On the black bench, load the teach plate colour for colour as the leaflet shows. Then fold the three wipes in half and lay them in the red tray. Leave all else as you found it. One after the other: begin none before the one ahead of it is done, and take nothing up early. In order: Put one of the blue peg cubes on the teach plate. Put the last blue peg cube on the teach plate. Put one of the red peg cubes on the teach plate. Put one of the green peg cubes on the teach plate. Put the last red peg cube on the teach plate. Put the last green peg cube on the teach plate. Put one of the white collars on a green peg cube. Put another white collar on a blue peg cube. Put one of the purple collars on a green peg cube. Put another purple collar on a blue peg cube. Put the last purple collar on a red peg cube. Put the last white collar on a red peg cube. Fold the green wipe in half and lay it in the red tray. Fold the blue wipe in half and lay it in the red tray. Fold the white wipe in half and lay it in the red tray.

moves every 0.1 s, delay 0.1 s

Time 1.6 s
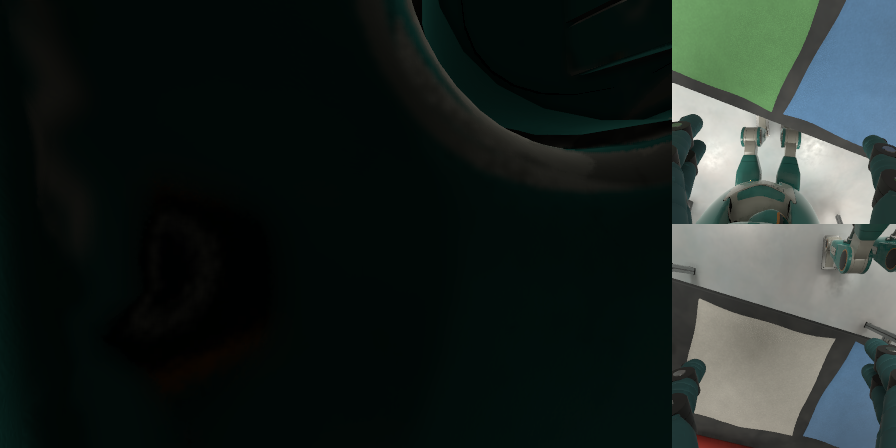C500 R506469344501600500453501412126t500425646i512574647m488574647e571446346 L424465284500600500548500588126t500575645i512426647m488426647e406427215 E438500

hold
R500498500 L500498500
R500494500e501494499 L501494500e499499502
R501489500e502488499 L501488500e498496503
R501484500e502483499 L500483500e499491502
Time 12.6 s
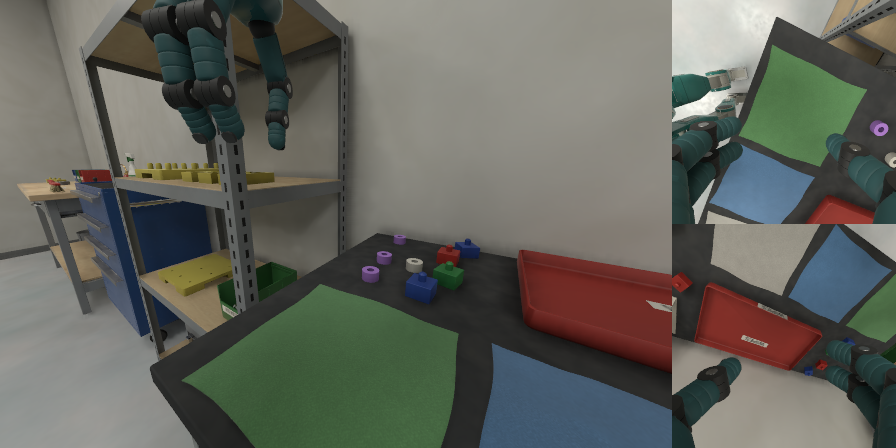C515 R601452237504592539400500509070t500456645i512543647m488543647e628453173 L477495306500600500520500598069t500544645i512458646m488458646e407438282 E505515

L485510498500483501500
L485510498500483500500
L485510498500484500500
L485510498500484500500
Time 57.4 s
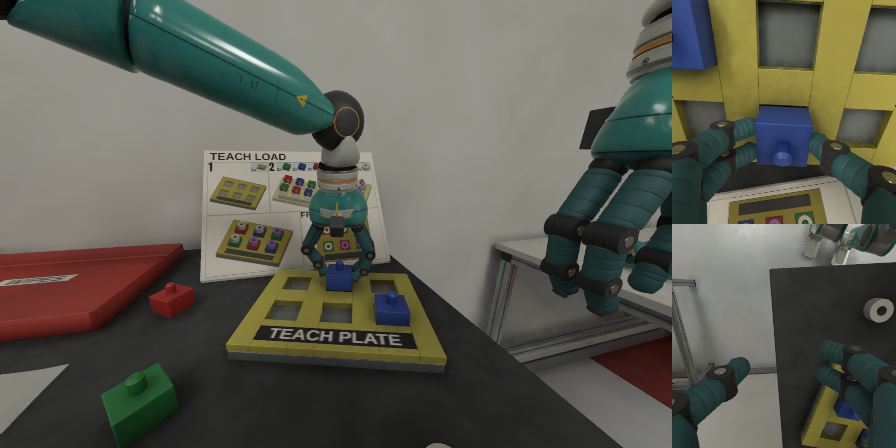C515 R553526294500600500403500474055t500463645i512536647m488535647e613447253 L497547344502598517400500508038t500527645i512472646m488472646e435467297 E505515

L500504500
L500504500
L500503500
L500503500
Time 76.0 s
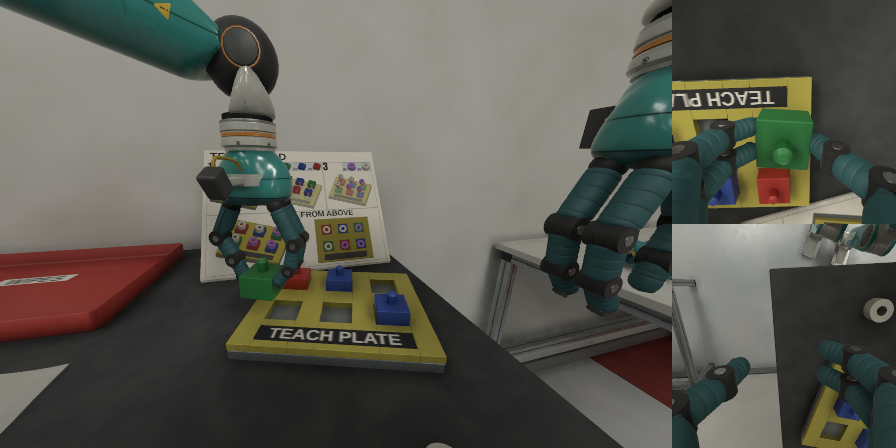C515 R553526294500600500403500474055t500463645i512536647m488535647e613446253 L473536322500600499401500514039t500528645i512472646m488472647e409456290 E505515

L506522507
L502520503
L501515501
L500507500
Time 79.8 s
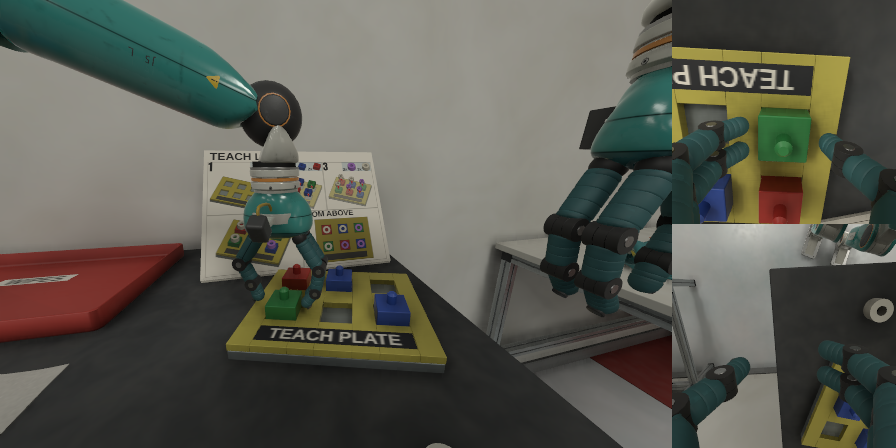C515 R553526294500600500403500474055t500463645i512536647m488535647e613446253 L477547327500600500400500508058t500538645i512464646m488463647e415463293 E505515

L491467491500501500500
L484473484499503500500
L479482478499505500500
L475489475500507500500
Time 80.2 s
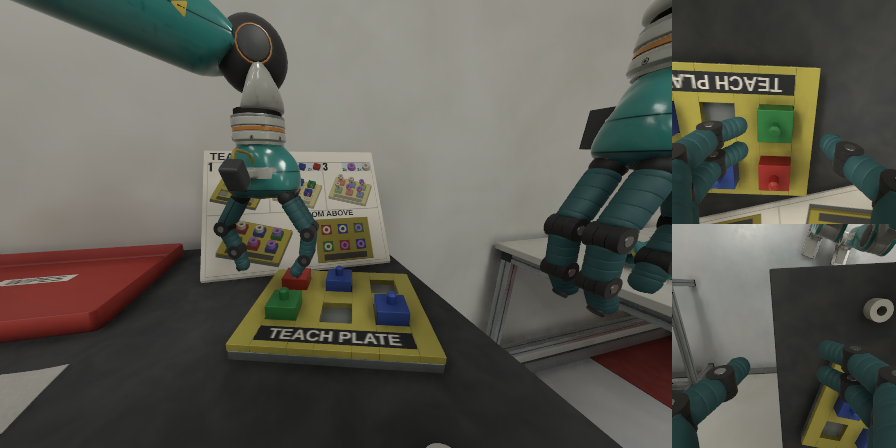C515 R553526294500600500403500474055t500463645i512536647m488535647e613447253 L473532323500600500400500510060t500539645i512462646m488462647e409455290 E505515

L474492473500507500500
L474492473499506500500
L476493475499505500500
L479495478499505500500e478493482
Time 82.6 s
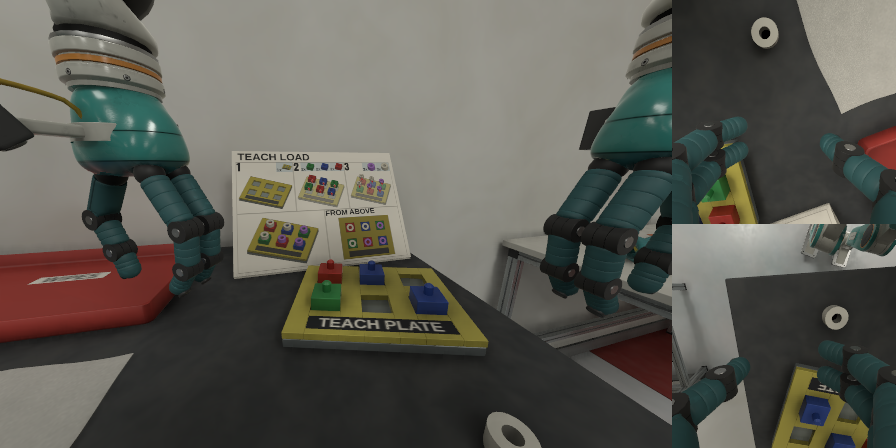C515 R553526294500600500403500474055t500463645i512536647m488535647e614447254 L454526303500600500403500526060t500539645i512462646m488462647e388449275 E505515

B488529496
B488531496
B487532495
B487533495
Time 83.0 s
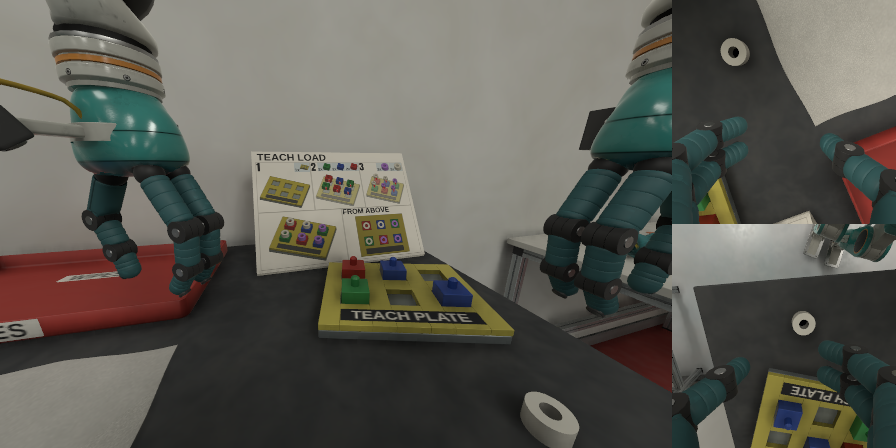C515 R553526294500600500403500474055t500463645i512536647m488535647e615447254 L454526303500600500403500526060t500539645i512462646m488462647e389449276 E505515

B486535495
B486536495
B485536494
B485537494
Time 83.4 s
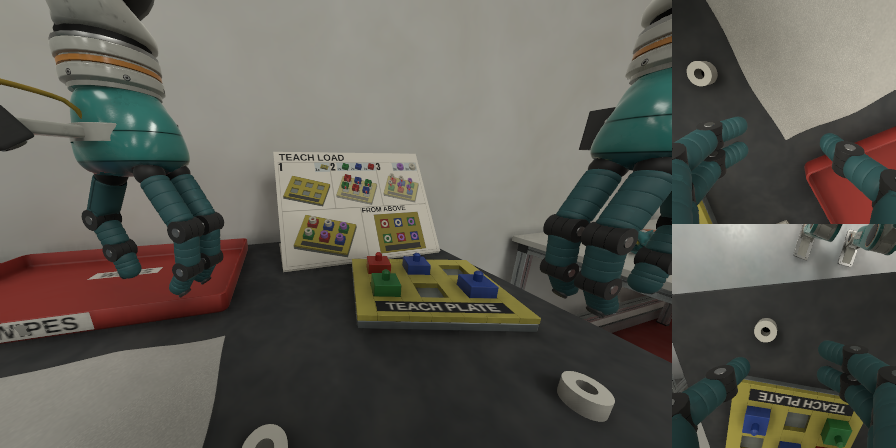C515 R553526294500600500403500474055t500463645i512536647m488535647e615447254 L454526303500600500403500526060t500539645i512462646m488462647e389449276 E505515

B485538495
B485539495
B484540494
B484540494
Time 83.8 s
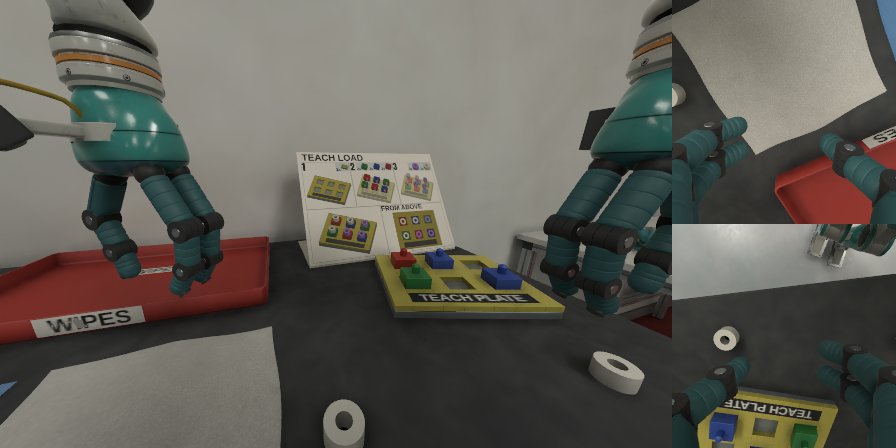C515 R553526294500600500403500474055t500463645i512536647m488535647e613447253 L454526303500600500403500526060t500539645i512462646m488462647e387449275 E505515

B484540494
B484540494
B484540494
B484540494
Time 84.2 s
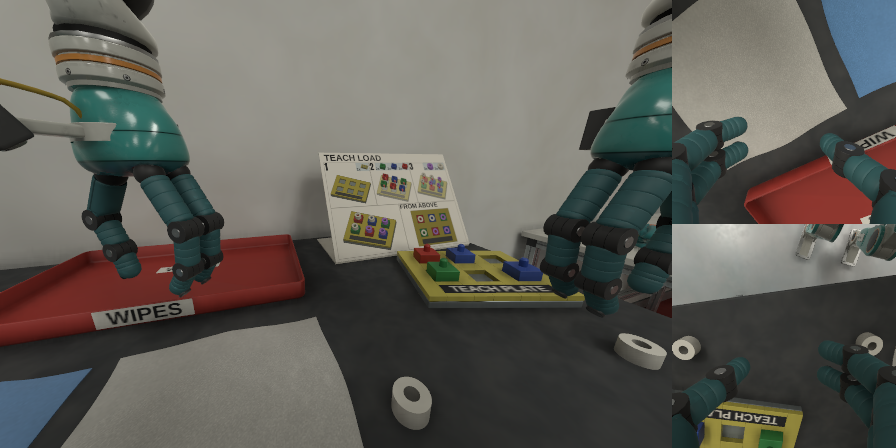C515 R553526294500600500403500474055t500463645i512536647m488535647e613447253 L454526303500600500403500526060t500539645i512462646m488462647e387449275 E505515

B484540494
B485538495
B485538495
B485538495
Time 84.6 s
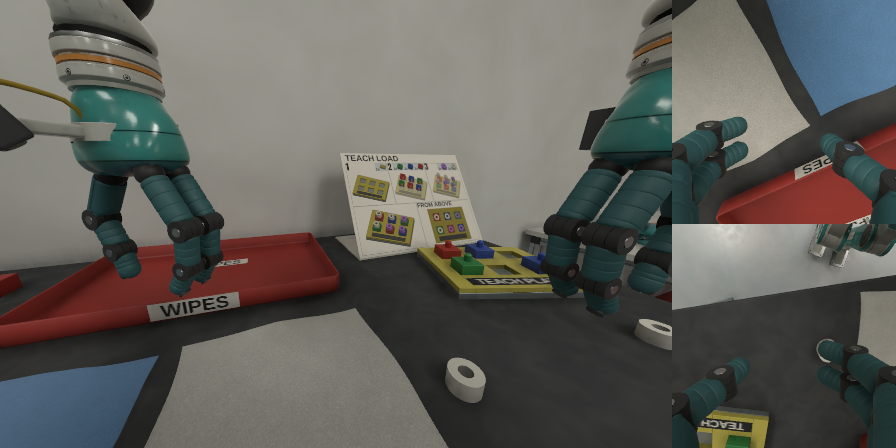C515 R553526294500600500403500474055t500463645i512536647m488535647e613447253 L454526303500600500403500526060t500539645i512462646m488462647e387449275 E505515

B485537494
B486535495
B486534495
B487533495
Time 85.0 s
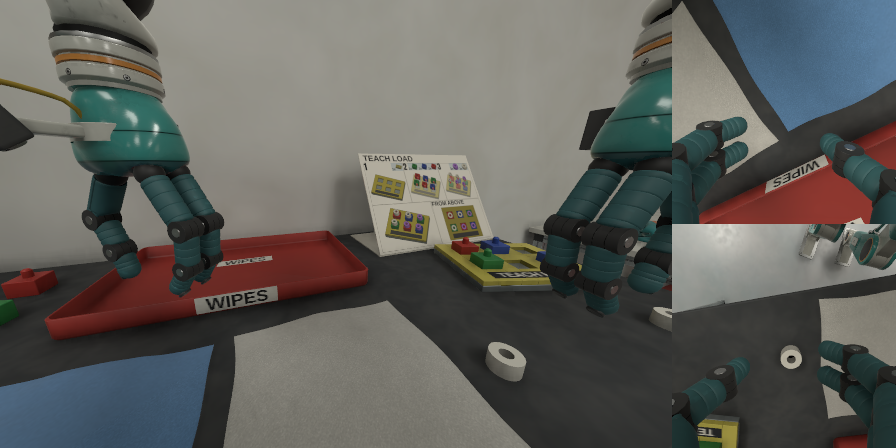C515 R553526294500600500403500474055t500463645i512536647m488535647e615447254 L454526303500600500403500526060t500539645i512462646m488462647e389449276 E505515

B488532495
B488530496
B488529496
R501500500 B489527496
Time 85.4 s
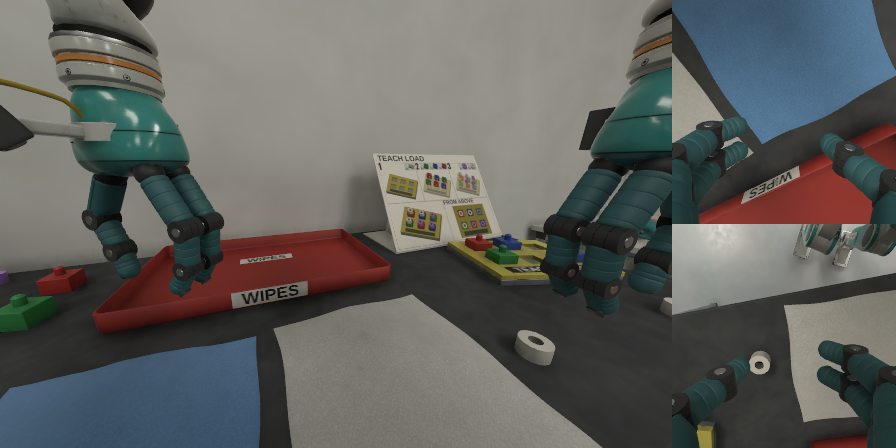C515 R553526294500600500403500474055t500463645i512536647m488535647e615447254 L454526303500600500403500526060t500539645i512462646m488462647e389449275 E505515

B490526496
B490524497
B491522497
B492520497
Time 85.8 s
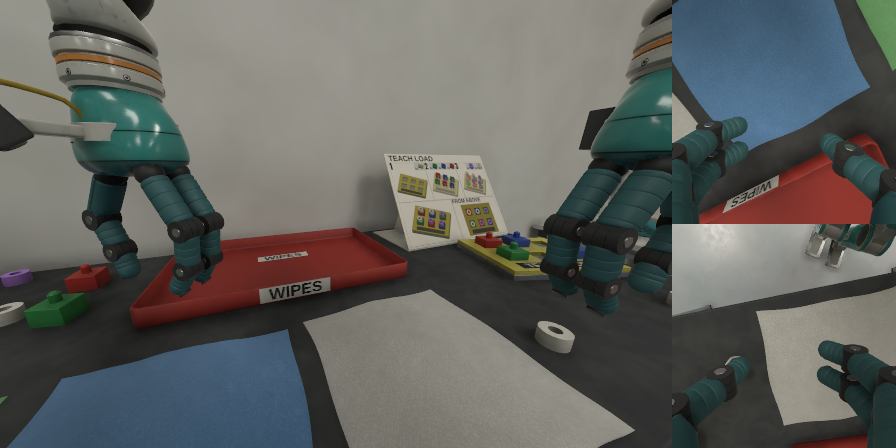C515 R553526294500600500403500474055t500463645i512536647m488535647e613447253 L454526303500600500403500526060t500539645i512462646m488462647e387449275 E505515

B493517497
B494515498
B495513498
B496511498
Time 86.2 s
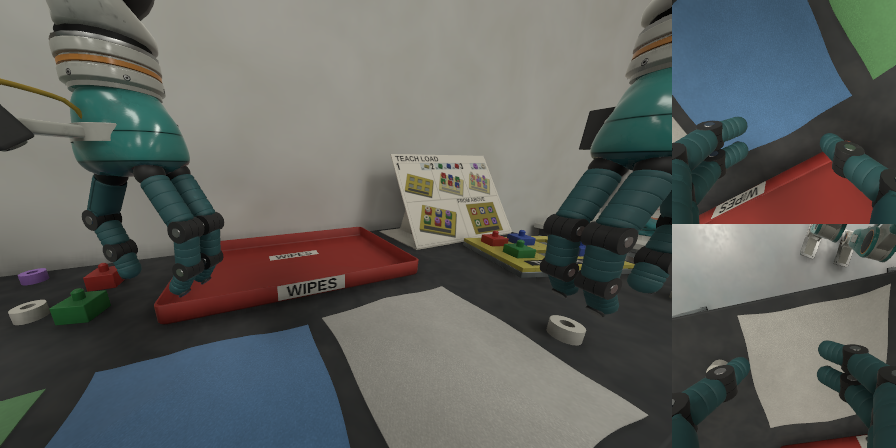C515 R553526294500600500403500474055t500463645i512536647m488535647e614447254 L454526303500600500403500526060t500539645i512462646m488462647e388449275 E505515

B496509499
B497507499
B498505499
hold
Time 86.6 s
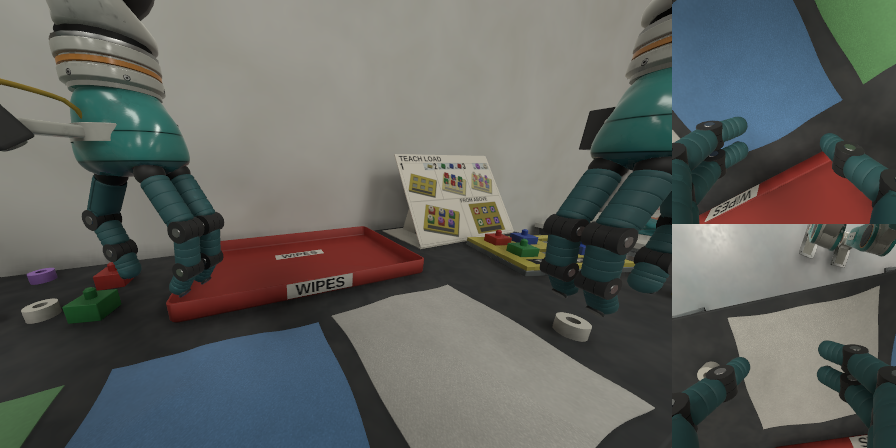C515 R553526294500600500403500474055t500463645i512536647m488535647e614447253 L454526303500600500403500526060t500539645i512462646m488462647e387449275 E505515

hold
hold
hold
hold
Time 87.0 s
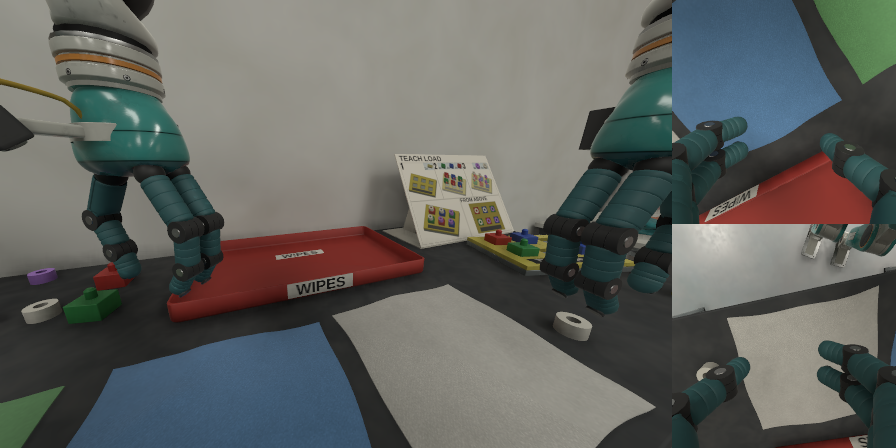C515 R553526294500600500403500474055t500463645i512536647m488535647e613447253 L454526303500600500403500526060t500539645i512462646m488462647e387449275 E505515

L492501505500498500500
L484502511500496500500
L476504518500493500500
L469504523500491500500
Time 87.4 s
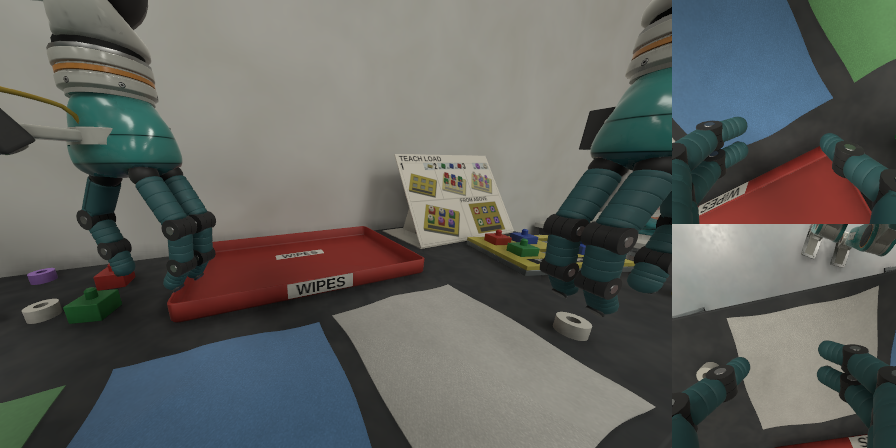C515 R553526294500600500403500474055t500463645i512536647m488535647e613447253 L449526306500600500402500522060t500539645i512462646m488462647e385450274 E505515

L466504524500491500500
L466505524501491500500
L466505525501491500500
L466504525500491500500
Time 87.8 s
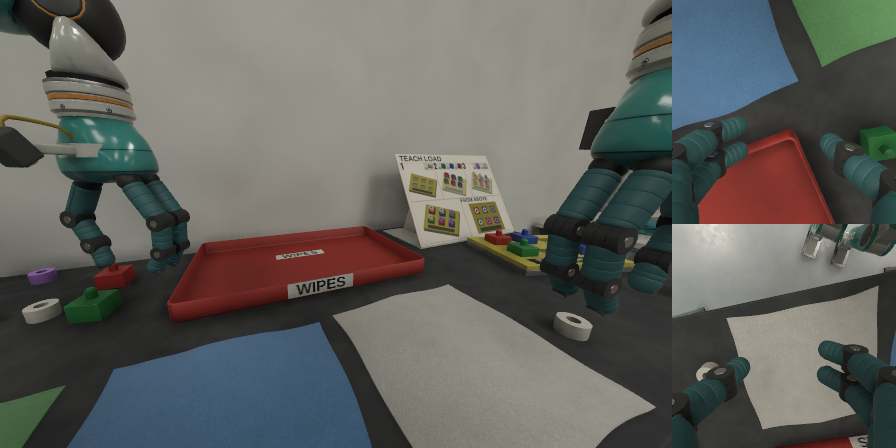C515 R553526294500600500403500474055t500463645i512536647m488535647e613447253 L434528317501600500400501508060t500539645i512462646m488462647e380452270 E505515

L466504525500491501500
L466505525501491501500e498502499
L466505524501491500500
L467504524501491500500
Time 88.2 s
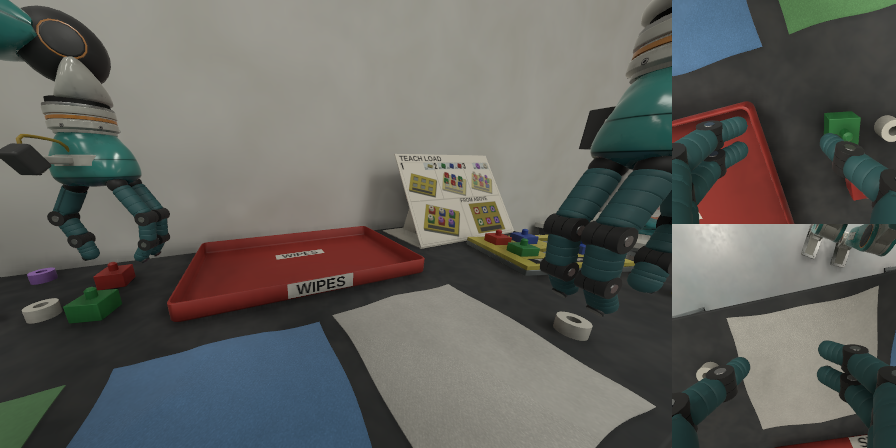C515 R553526294500600500403500474055t500463645i512536647m488535647e613446253 L419530327500600500400500494060t500539645i512462646m488462647e378454268 E505515

L466504525500491501500
L466504525500491501500
L466505525501491500500
L466504524501491500500
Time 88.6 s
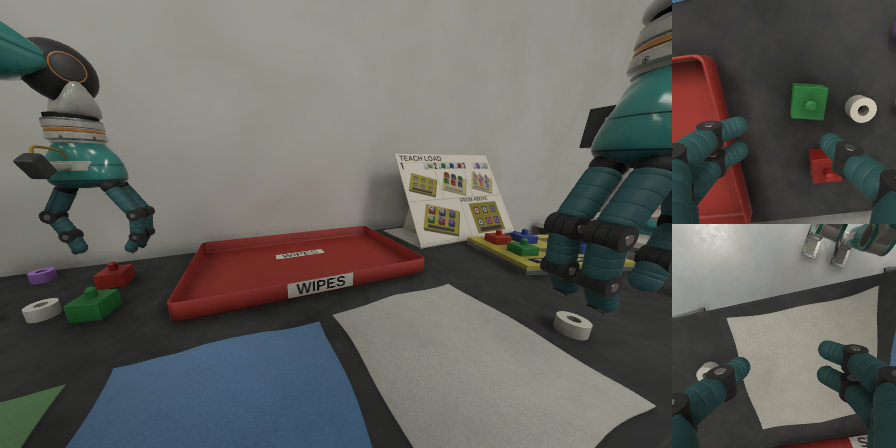C515 R553526294500600500403500474055t500463645i512536647m488535647e613446253 L404532338501600499402500480060t500539645i512462646m488462647e378457270 E505515

L467505524500490501500
L469505524501490501500
L474510523501493501500
L480513521
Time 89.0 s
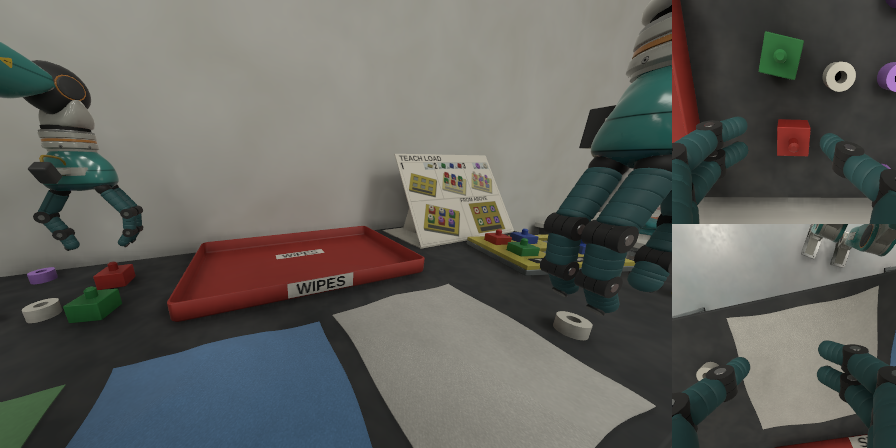C515 R553526294500600500403500474055t500463645i512536647m488535647e613446253 L389534348501600500406501466060t500539645i512462646m488462647e382462275 E505515

L488515517
L493513512
L497507506
hold
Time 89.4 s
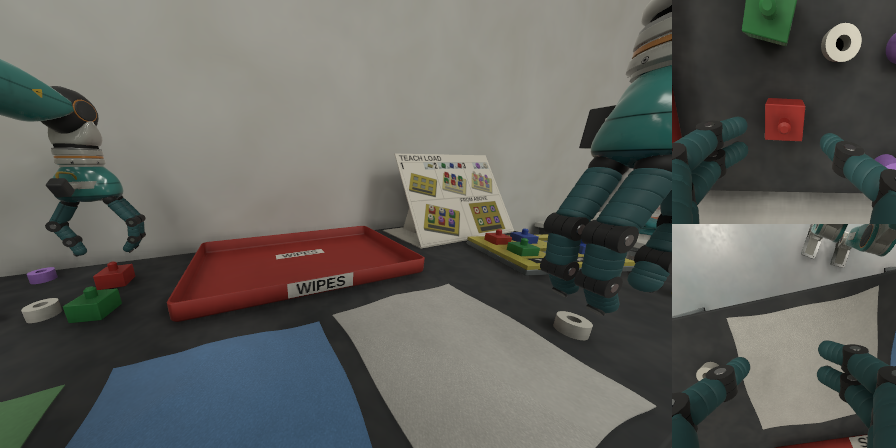C515 R553526294500600500403500474055t500463645i512536647m488535647e613446253 L385540355501600500406500465060t500539645i512462646m488462647e388468281 E505515

hold
hold
L500505500
L500510500t500496500i500503500m500503500
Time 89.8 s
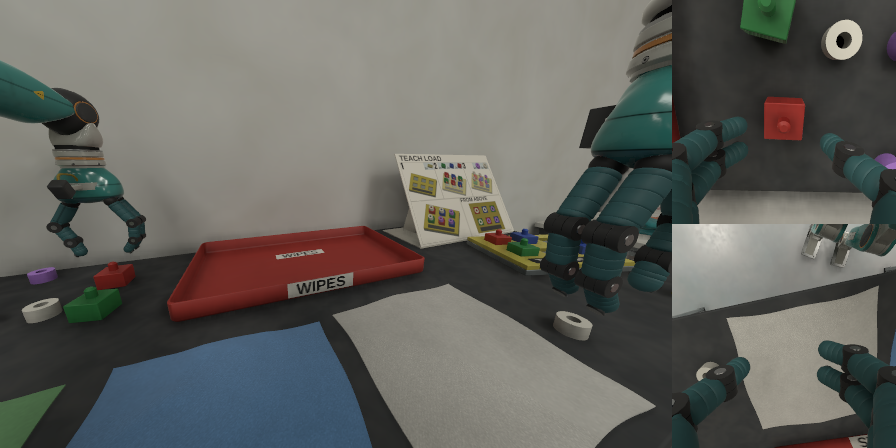C515 R553526294500600500403500474055t500463645i512536647m488535647e613446253 L385541355500600500406500465060t500539645i512462646m488462647e389469282 E505515

L500515499500499500500t500498500i500502500m500502500
L500518499t500495500i500504500m500504500
L500519499t500501500i500501500m500501500
L500517500t500501500
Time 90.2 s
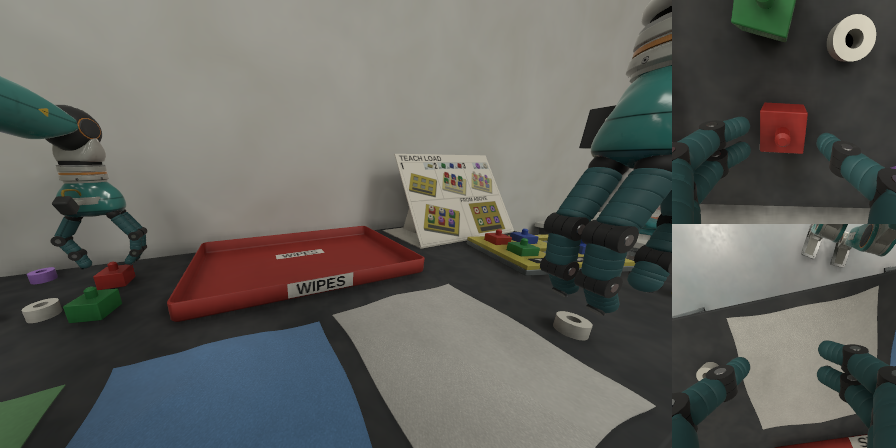C515 R553526294500600500403500474055t500463645i512536647m488535647e613446253 L384548354500600500407500464054t500535645i512465646m488465647e389472282 E505515

L499513500i500499500m500499500
L499509500
L500505501
hold
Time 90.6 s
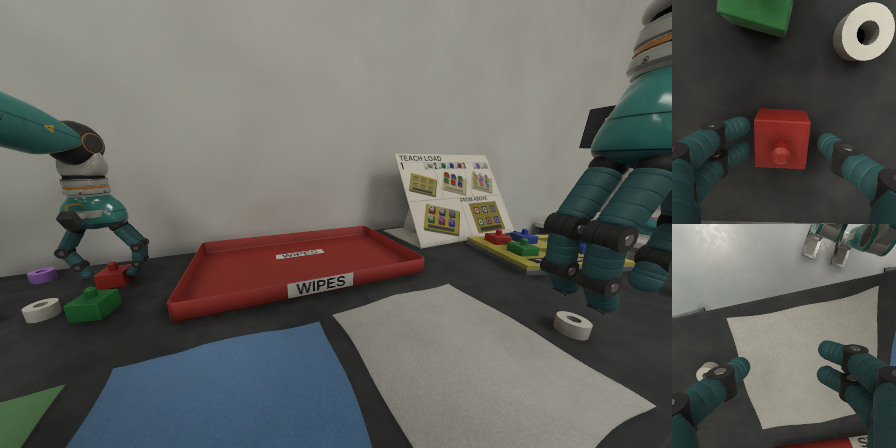C515 R553526294500600500403500474055t500463645i512536647m488535647e613446253 L384553354500600500407500464055t500537645i512464646m488465647e389475283 E505515

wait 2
Lt500495500i500505500m500505500
hold
Lt500495500i500505500m500505500
Lt500495500i500505500m500505500
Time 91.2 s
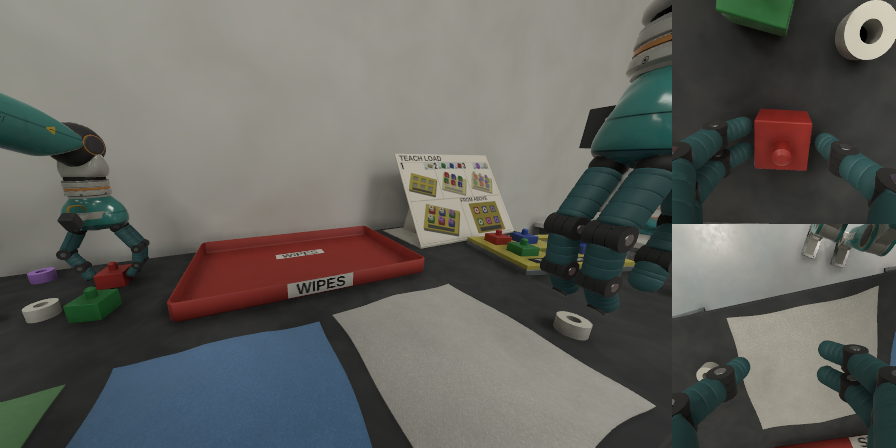C515 R553526294500600500403500474055t500463645i512536647m488535647e613446253 L384553355500600500407500464049t500533645i512467646m488467647e390476283 E505515

Lt500495500i500505500m500505500
Lt500495500i500505500m500506500
Lt500497499i500502499m500503499
Lt500490497i500507498m500508498
Lt500482494i500513496m500514496
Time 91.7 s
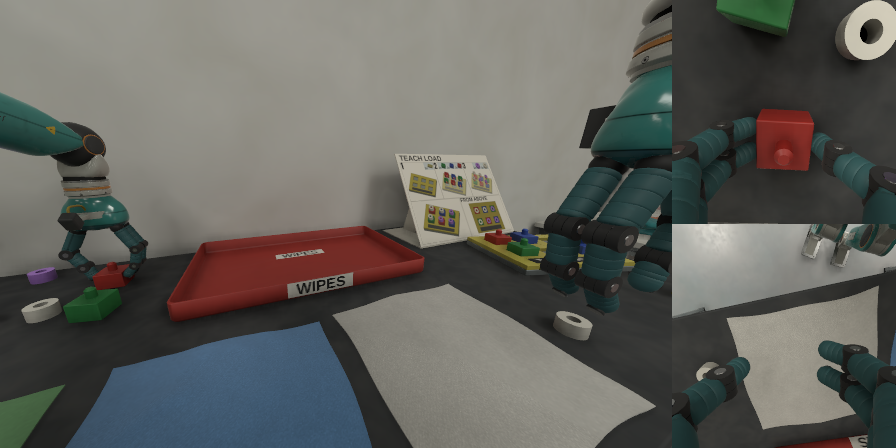C515 R553526294500600500403500474055t500463645i512536647m488535647e613446253 L384553355500600500407500464041t500529646i512471646m488471647e390476283 E505515

Lt500480494i500514497m500515496
Li500515497m500516496
Lt500481494
Li500515496
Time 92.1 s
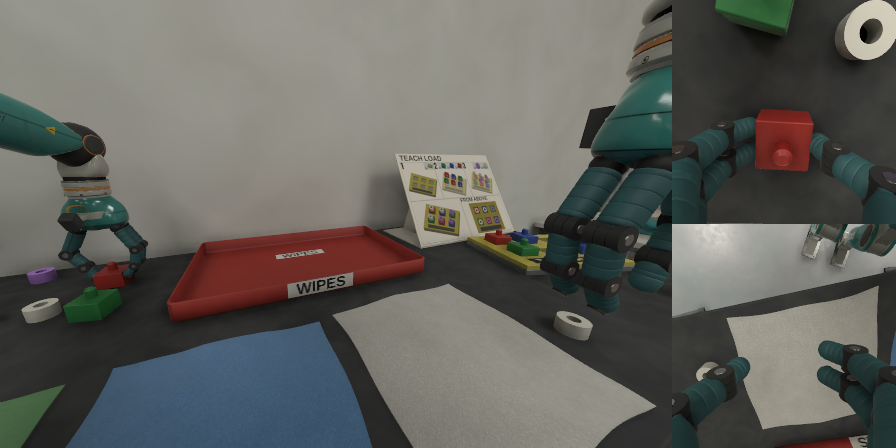C515 R553526294500600500403500474055t500463645i512536647m488535647e613446253 L384553355500600500407500464039t500528645i512472646m488472647e390476283 E505515

hold
hold
Rt500498500i500502499m500503500 L500490500
L501479500
L501467499
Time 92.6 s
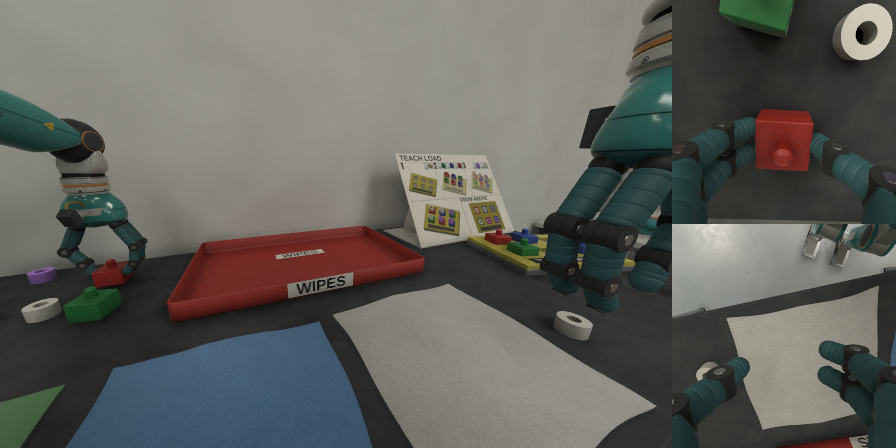C515 R553526294500600500403500474057t500462645i512537647m488537647e613446253 L384550354500600500407500464039t500528645i512472646m488472647e389475282 E505515

Ri500501500 L503461496
L512464491500503500500
L521472484500505500500e488474486
L528483478499507500500
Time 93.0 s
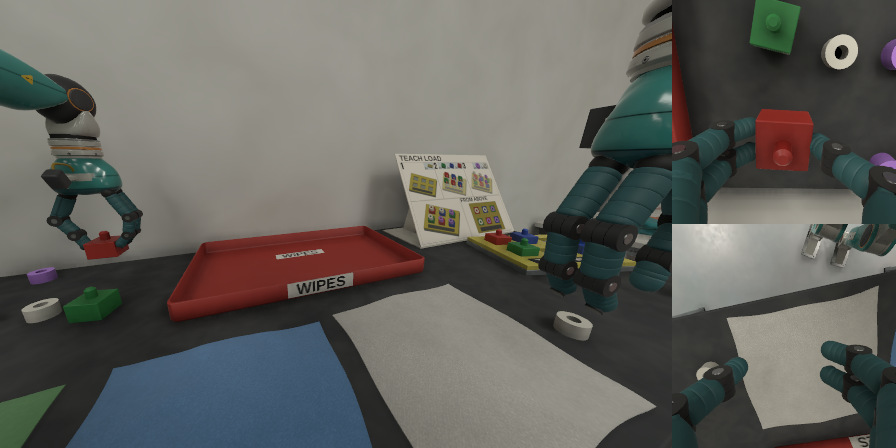C515 R553526294500600500403500474059t500461645i512538646m488538646e613446253 L387536353500600500406500466039t500528645i512472646m488472647e386466279 E505515

L533491474499509500500
L535497472499510500500
L534496473500509499500
L535495474500509499500
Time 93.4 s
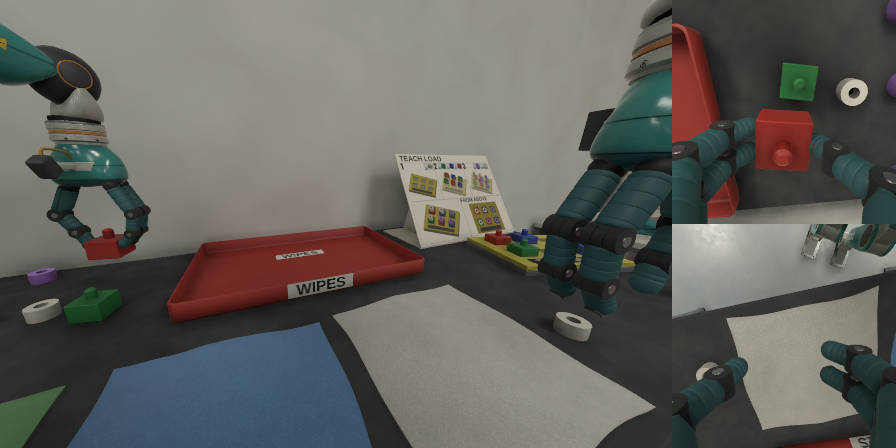C515 R553526294500600500403500474059t500461645i512538646m488538646e613447253 L402532341499600500402499480039t500528645i512472646m488472647e380458272 E505515

L535496473499509500500
L535496473499509500500
L534496473499509499500
L535496473499509499500
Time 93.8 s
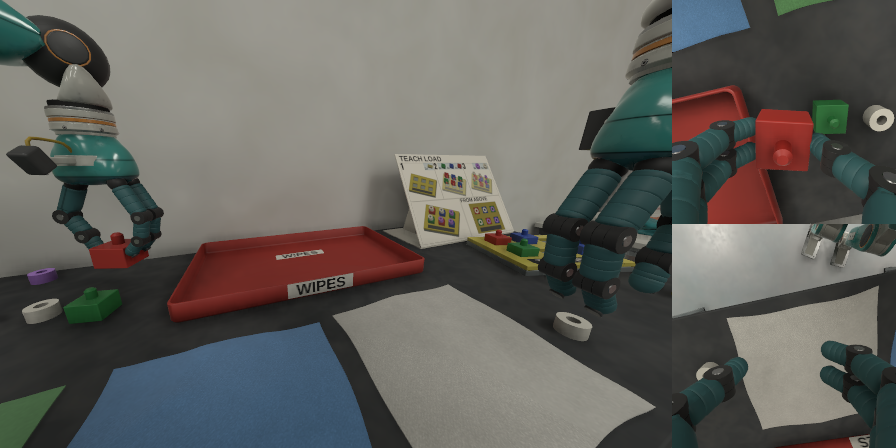C515 R553526294500600500403500474059t500461645i512538646m488538646e613447253 L416530331499600500400499492039t500528645i512472646m488472647e378455269 E505515

L535496473500509500500e504492501
L535496473500509500500
L535496473499509499500
L534497473499509500500
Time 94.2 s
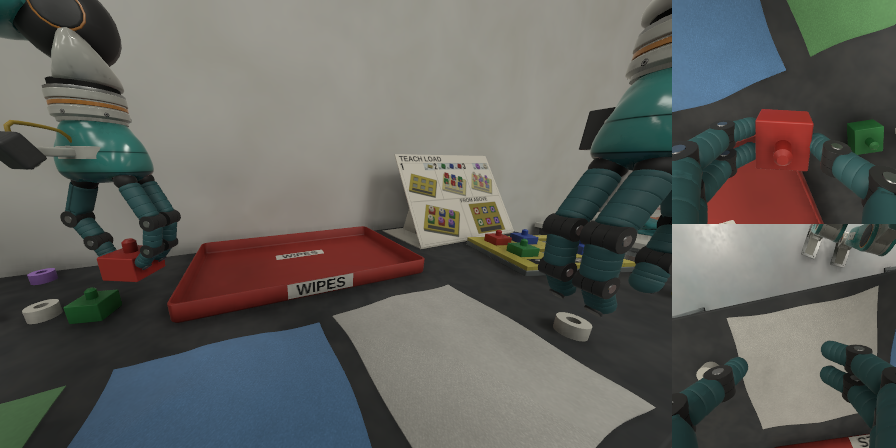C515 R553526294500600500403500474059t500461645i512538646m488538646e613447253 L433528317499600501400499508039t500528645i512472646m488472647e379452269 E505515

L534496474499509500500
L532496476499509500500
L528497478500508500500
L522498483500506499500
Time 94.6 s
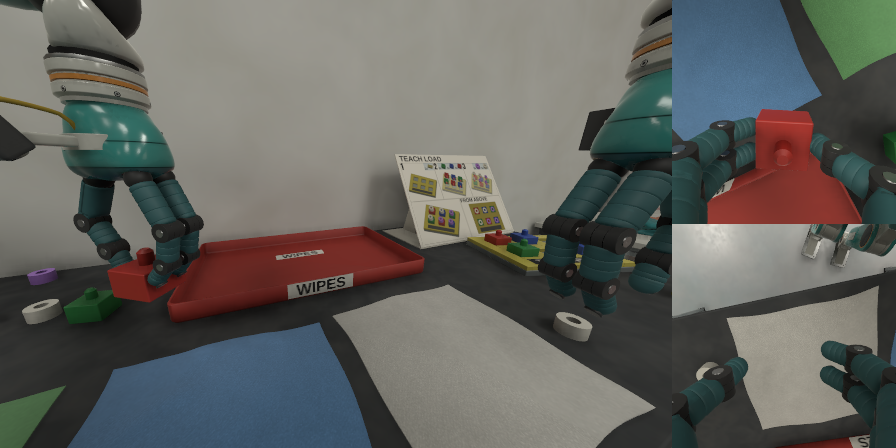C515 R553526294500600500403500474059t500461645i512538646m488538646e613447253 L448527306499600500402499521039t500528645i512472646m488472647e384450273 E505515

L515498488499504499500e508495505
L507499494
L502500498
hold
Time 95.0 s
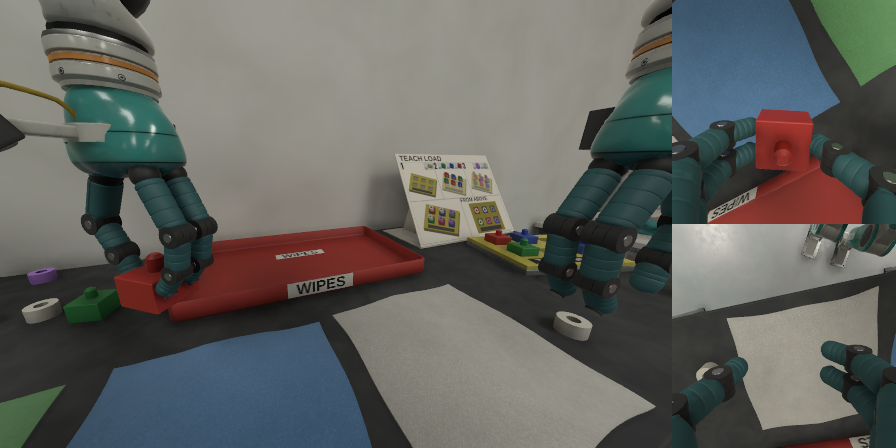C515 R553526294500600500403500474059t500461645i512538646m488538646e613447253 L453526302499600500403499526039t500528645i512472646m488472647e387449275 E505515

hold
hold
B500501505
B500502515
B500503526
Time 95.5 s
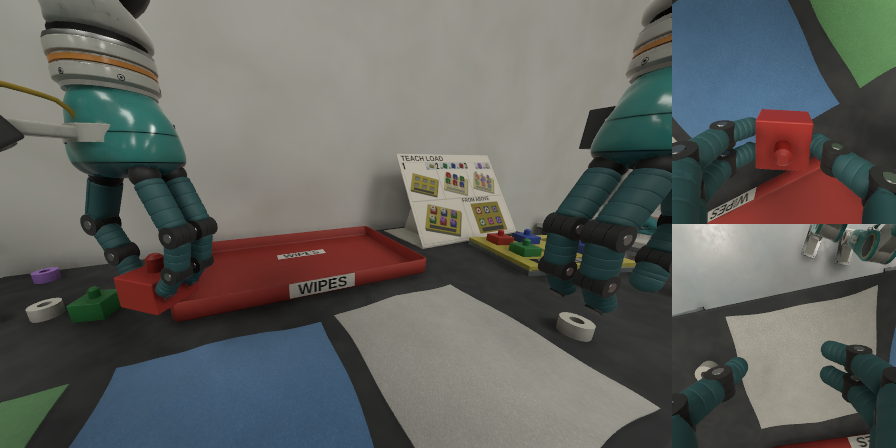C515 R553526294500600500403500474059t500461645i512538646m488538646e613447253 L453526302500600500403500526039t500528645i512472646m488472647e387449275 E505515

B500505536
B501507545
B501508553
B500509561
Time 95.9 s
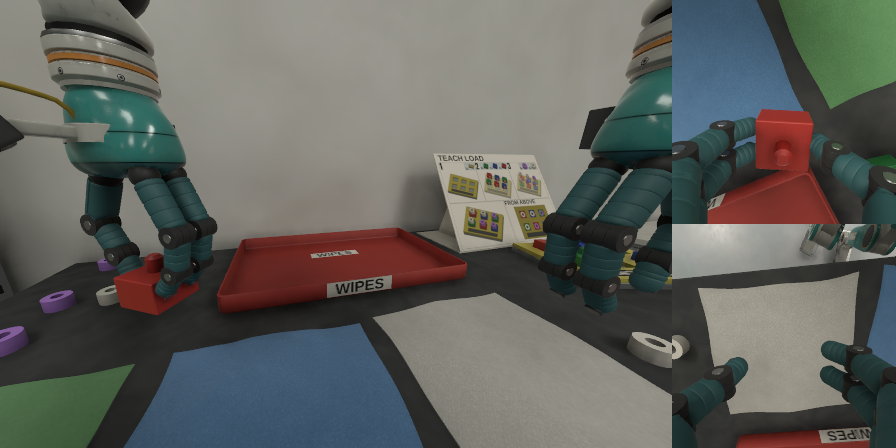C515 R553526294500600500403500474059t500461645i512538646m488538646e615447251 L453526302500600500403500526039t500528645i512472646m488472647e389449277 E505515

B500510567
L500499499 B500511571
B500511575
B500511577
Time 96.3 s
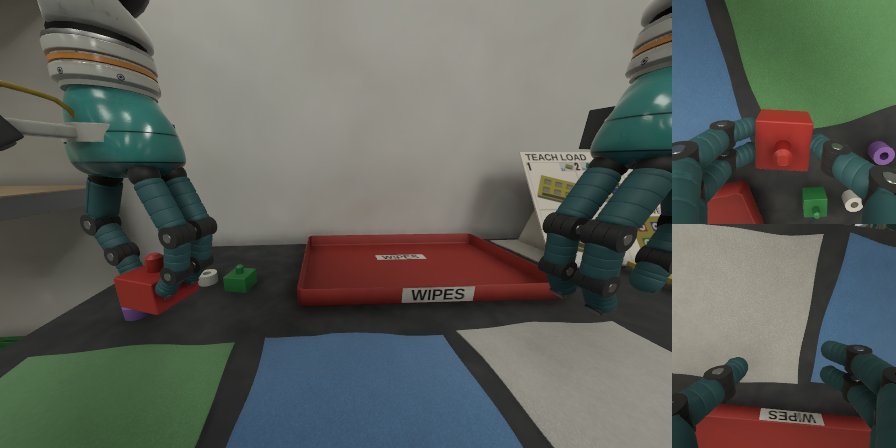C515 R553526294500600500403500474059t500461645i512538646m488538646e613447253 L453526302500600500403500526039t500528645i512472646m488472647e387449275 E505515

B500511578
B500511577
B500511575
B500511572
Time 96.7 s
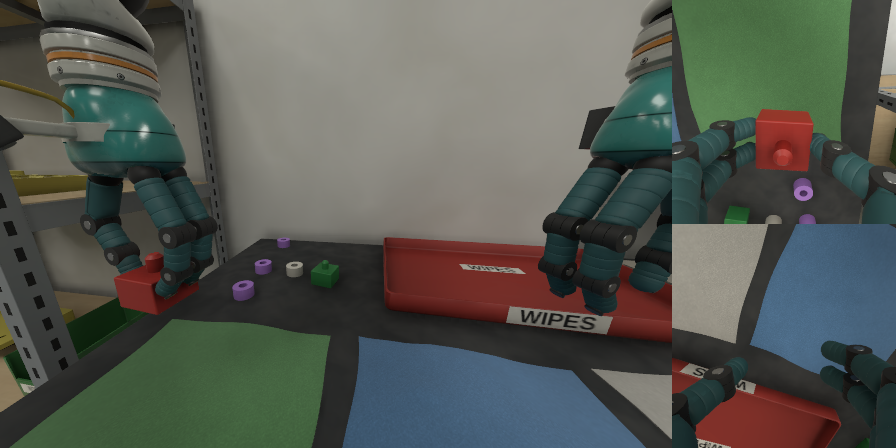C515 R553526294500600500403500474059t500461645i512538646m488538646e615447250 L453526302500600500403500526039t500528645i512472646m488472647e390449278 E505515

B501510567
B501509561
B500508553
B500506544
